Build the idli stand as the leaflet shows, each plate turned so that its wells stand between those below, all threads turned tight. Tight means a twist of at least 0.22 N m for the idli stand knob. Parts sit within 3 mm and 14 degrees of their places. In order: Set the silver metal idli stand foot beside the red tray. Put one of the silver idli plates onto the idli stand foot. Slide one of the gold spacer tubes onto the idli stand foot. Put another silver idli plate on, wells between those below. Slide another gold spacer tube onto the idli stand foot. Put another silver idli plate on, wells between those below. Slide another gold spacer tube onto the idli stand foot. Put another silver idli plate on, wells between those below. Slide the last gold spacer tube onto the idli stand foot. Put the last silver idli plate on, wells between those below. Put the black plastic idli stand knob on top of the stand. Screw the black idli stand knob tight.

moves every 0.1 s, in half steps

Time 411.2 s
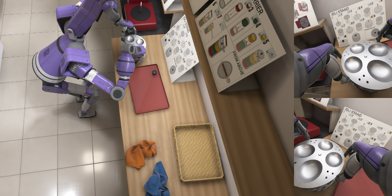C564 R505853508490596526593500536048t513502624i514587625m506544573r490540565e474850426 L490853548510596474407500463049t512497624i514410625m506456572r490460565e433820621

R499518502 L500516497
R500514500t502503501i501497501m500500499r500500499 L500514497i501502500
R501508496t502502501i501499501 L499508504i501501500
R503504490t502500501i501502501m500500501r500500501 L497504510t502501500i501499500m500500501r500500501
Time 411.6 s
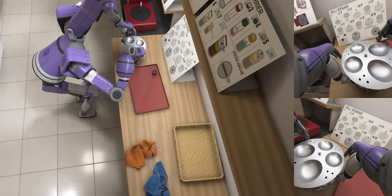C564 R506856508490596526593500536047t513503625i515587625m506544572r490540564e473851425 L489856549510596474407500463048t513497624i514410625m506456572r490460565e432822622

R506502484t501498500i500505500m500500502 L493502515t502502500i501497500m500500502
R508502481i500505500 L493500518
L494500513r500500501
R501500496
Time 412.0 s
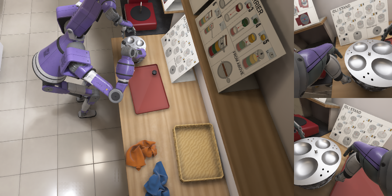C564 R507857505490596526593500536052t514501625i515592626m506544574r490540566e471851422 L488857552510596474407500463051t515498624i515408625m506456574r490460566e429822624

hold
hold
hold
hold
R502482494 L502480501500502500500e497482500
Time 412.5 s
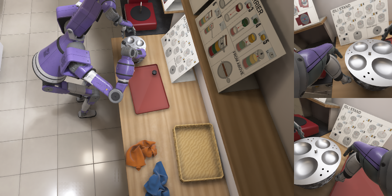C564 R507856505490596526593500536052t514501625i515592626m506544574r490540566e471851422 L488856552510596474407500463051t515498624i515408625m506456574r490460566e429822624

R502464486 L503462500502504501500t500496500i500504500
R497454466503504503500 L517460483504512501500t500493500i500506500
R491454445507506504500 L535468462504522501500i500506500
R487458426512510505500e456476431 L548480446506530502500t500494500i500506500
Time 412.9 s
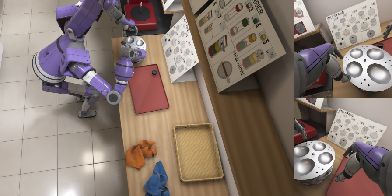C564 R506846496489595530594500533052t514501625i515592626m506544574r490540566e470847417 L493848547506597476403500475042t515492624i515414625m506456574r490460566e433818621

R483466418516510506500 L552488439507534501500t500498500i500502500
R484474432515508504500 L553490437507534501500t500498500i500502500m500500499r500500499
R489482451509506502500 L556490434508536499500i500502500m500500499r500500499
R495490475503504503500 L556494434508536499500e550492448
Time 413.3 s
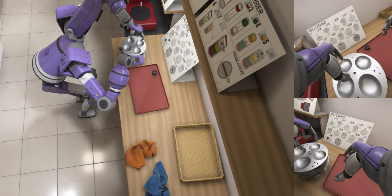C564 R503841483489592539596500527052t514501625i515592626m506544574r490540566e458843403 L505846533499598481400500502038t515490624i515417625m506456574r490460565e445816610

L554498436508534499500t500499500m500500501r500500501e545494447
R500500500 L554502436507534498500m500500501r500500501e545498441
L554506436505534497500e542500438
L554512436507534495500
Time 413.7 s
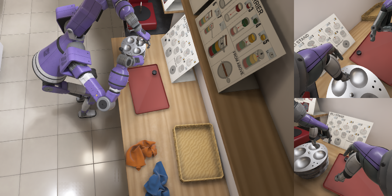C564 R503841483489591539596500527052t514501625i515592626m506544574r490540566e457842403 L516847519496599488404499528037t515489624i515418625m506456574r490460566e455815597

L552516439507534495500
L551524436507534495500
L553532435507534495500
L553548437507532495500
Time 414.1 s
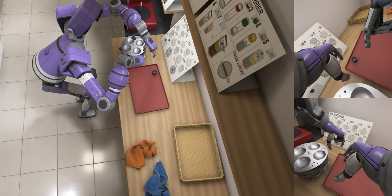C564 R503841483489591539596500527052t514501625i515592626m506544574r490540566e457842403 L528853505496600494414499551037t515489624i515418625m506456574r490460566e463818581

L550560440507532495500
L548570441505532494500e519530419
L544570445505530494500e512522418
L535556459502522494500e507520430
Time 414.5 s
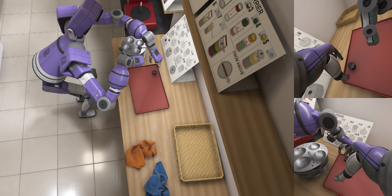C564 R503841483489591539596500527052t514501625i515592626m506544574r490540566e457843403 L538867493498600499428499570037t515489624i515418625m506456574r490460566e467824562

L525538471501516496500e501514446
L514522486e499512467
Le499506489
L500500500501500498500
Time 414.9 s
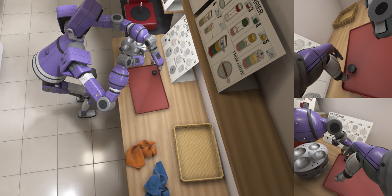C564 R503841483489591539596500527052t514501625i515592626m506544574r490540566e457842403 L540871490499600500432500574037t515489624i515418625m506456574r490460566e467827554

hold
hold
hold
hold
L495514496498496499500t500495500i500505500
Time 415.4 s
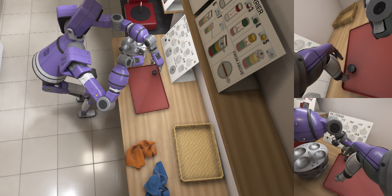C564 R503841483489591539596500527052t514501625i515592626m506544574r490540566e457842403 L540871490500600500432500573037t515489624i515418625m506456574r490460566e467827554

L491530492498490499500
L491538492500490500500t500499500i500501500
L494538495500492500500t500495500i500505500m500500499r500500499
L497534497t500499500i500501500m499500500r500501500
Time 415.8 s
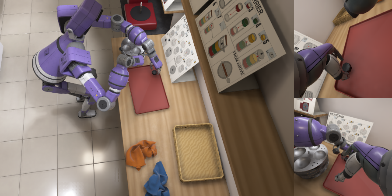C564 R503841483489591539596500527052t514501625i515592626m506544574r490540566e457842403 L538879489500600500427500569029t515484624i515423625m506456574r490460566e467830556

L498528499500498500500t500497500i500503500m500500499r500500499
L500516500t500492499i500508499m500500498r500500498
L500508500t500496500i500505500m501500500r500499500
Lt500496500i500504500m500500501r500500501
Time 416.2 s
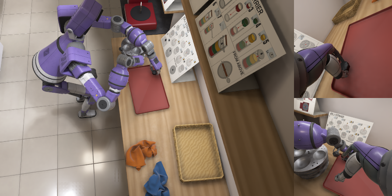C564 R503841483489591539596500527052t514501625i515592626m506544574r490540566e457842403 L538882488500600500427500568021t515479624i515429625m506457573r490460565e467833556

Lt500498501i500503501
Lt500497500i500504500
Lt500497500i500505500
Lt499500500i500501500
Lt500494499i500507498m500500499r500500499
Lt501487497i501513496m500500497r500500497
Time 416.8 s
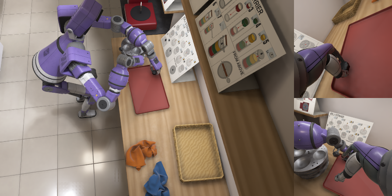C564 R503841483489591539596500527052t514501625i515592626m506544574r490540566e457842403 L538882488500600500427500568018t515477624i515432626m506457574r490460566e467833556

Lt502482496i502517495
L500496500i502515496m500500497r500500497
L499480502i502515496m500500497r500500497
L493462505500498500500t501484496i502516496m500500497e503472515
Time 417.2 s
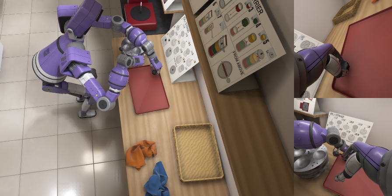C564 R503841483489591539596500527052t514501625i515592626m506544574r490540566e457842403 L538881488500600500427500568015t515475624i515433625m506456570r490460562e467832556

L483446517500492500500m500500497r500500497
L470434530500486500500m500500497r500499497
L459426539500480500500
L454426545499478502500m500500497r500499498
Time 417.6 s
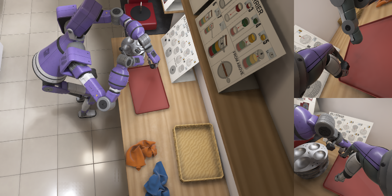C564 R503841483489591539596500527052t514501625i515592626m506544574r490540566e457843403 L532867494501600500420501561015t515475624i515433625m506456566r490459558e466822568

L452426548499476502500e483444564
L449428548500476503500m500499498r500499498
L445434553500474503500
L440442559502472501500
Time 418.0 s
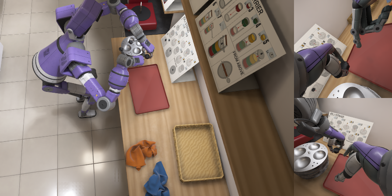C564 R503841483489591539596500527052t514501625i515592626m506544574r490540566e457843403 L521852505501600499411501545016t515475624i515433625m506456564r490458556e462811582

L433458564502468501500
L430472567500466503500
L431482570500466503500e458472562
L432490568502466501500
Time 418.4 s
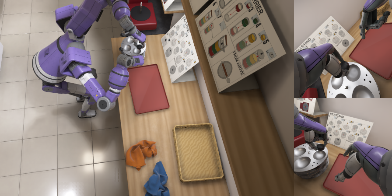C564 R503841483489591539596500527052t514501625i515592626m506544574r490540566e457843403 L506845520501600499402501522016t515475624i515433625m506455564r490458556e453805596

L445496553502474501500
L462500536500482503500
L480502520500490503500
hold
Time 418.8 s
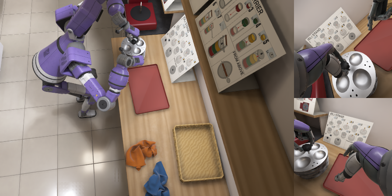C564 R503841483489591539596500527052t514501625i515592626m506544574r490540566e457843403 L497844528501600499400501507016t515475624i515433625m506455564r490458556e448803602

hold
hold
hold
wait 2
L500508497
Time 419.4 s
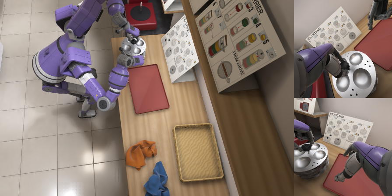C564 R503841483489591539596500527052t514501625i515592626m506544574r490540566e457843403 L497844528500600500400500507016t515475624i515433625m506455564r490458556e448803602

L500516497
L498518499
L500514500
hold
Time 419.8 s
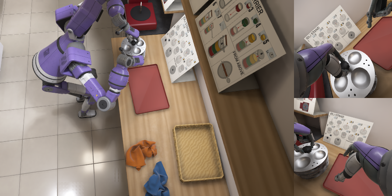C564 R503841483489591539596500527052t514501625i515592626m506544574r490540566e457843403 L497847528500600500400500507016t515475624i515433625m506455564r490458556e449805602

hold
hold
hold
hold
L500504500502500501500t500481495i503520494m500499499r500499500
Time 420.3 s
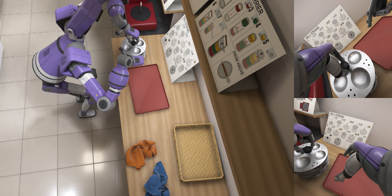C564 R503841483489591539596500527052t514501625i515592626m506544574r490540566e457843403 L497848528500600500400500507016t515475624i515433625m506455564r490458556e449805602

L500508500
L500510500t501480494i504520493m500500499
L500510500500508500500
L498506499500544500500e484518528
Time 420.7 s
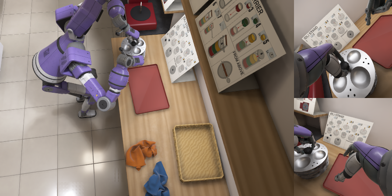C564 R503841483489591539596500527052t514501625i515592626m506544574r490540566e457843403 L497850528500600501401500513015t514475624i516434625m506455562r490457556e449806603

L498504499500582500500
L497504500499600502500
L497502500499600502500
L500502500500600500500e501538508
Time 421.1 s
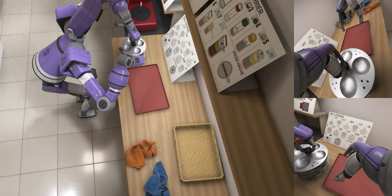C564 R503841483489591539596500527052t514501625i515592626m506544574r490540566e457842403 L497850528500600501435500576015t514474624i516433625m506455562r490457556e445814610

L500502500500600500500
L497502500502600501500t504480495i502520494
L499504502502602501500e539526454
L499504502500604503500
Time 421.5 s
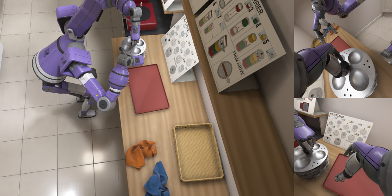C564 R503841483489591539596500527052t514501625i515592626m506544574r490540566e457843403 L497850528501600500505500600015t515474624i516433625m506455562r490457556e451821604

L497504500502606501500
L497504500502604501500
L497504500502602501500t501483495i502517495e542486413
L499502502503568500500t501493498i501507498
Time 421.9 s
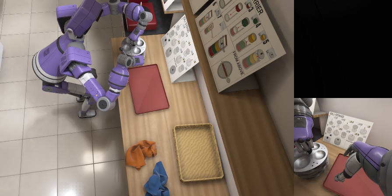C564 R503841483489591539596501527052t514501625i515592626m506544574r490540566e457842403 L497850528500600499571501570016t515475624i515433625m506455562r490457556e461821587

L499500502503530500500t500499500i500499500
L499500502503506500500t500501500i500498500
Lt500501500i500498500
L500498500t500501500i500498500
